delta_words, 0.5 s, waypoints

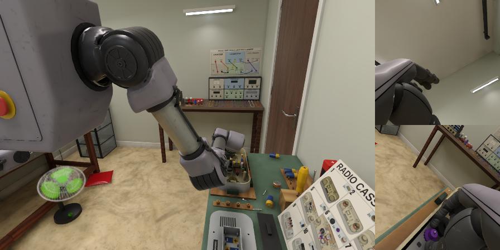R 161 543 841, -2 100 6, -9 -7 99, 10, tips 15 28 124, 22 64 126, 5 44 73, -11 41 65, -27 38 59. L -543 209 735, 30 16 94, 1 98 -18, 96, tips 15 12 123, 26 -105 124, 5 -106 125, -16 -106 122, -40 -102 103. Base. Camera 590, -1 35 94, 100 4 0

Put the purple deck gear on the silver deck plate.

R up 19 close 1t499501501i500500500m500500500r500499501l500500501 L right 0i500500500m500500500 B500500500
